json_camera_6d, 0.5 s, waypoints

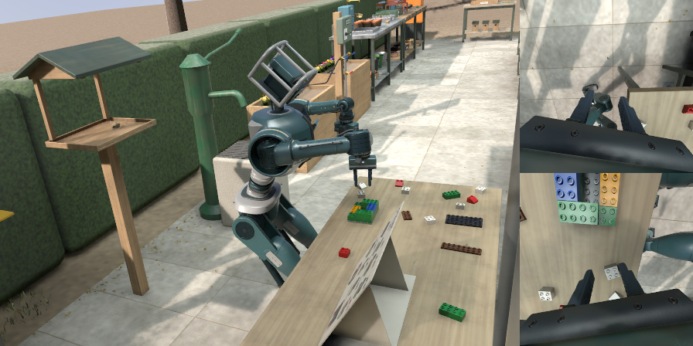R 440 44 1991, 10 92 38, -98 4 18, 46. L 427 -133 2289, 9 92 38, 74 19 -64, 45. Base. Camera 917, -10 -92 -38
{"right": {"position": [0.440, 0.044, 1.991], "rotation": [-0.151, 0.388, -0.909, -0.983, 0.035, 0.178], "gripper": 0.046}, "left": {"position": [0.427, -0.133, 2.289], "rotation": [0.662, -0.338, 0.668, 0.744, 0.190, -0.641], "gripper": 0.045}, "base": [0.000, 0.000, 0.000]}

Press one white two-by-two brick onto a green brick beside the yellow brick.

{"right": {"position": [0.441, 0.044, 2.029], "rotation": [-0.138, 0.395, -0.908, -0.985, 0.043, 0.169], "gripper": 0.046}, "left": {"position": [0.427, -0.133, 2.289], "rotation": [0.663, -0.338, 0.669, 0.744, 0.189, -0.641], "gripper": 0.045}, "base": [0.000, 0.000, 0.000]}
